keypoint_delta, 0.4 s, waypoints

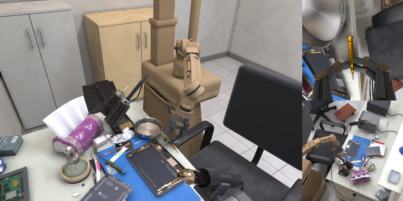R 75 583 588, -30 94 -15, 86 33 39, 5, tips 0 -11 108, 10 8 109, -10 8 109. Camera 1337, 0 55 83, 100 0 0

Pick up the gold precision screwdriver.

R500500500489496495511504505t500494500i500507500m500507500
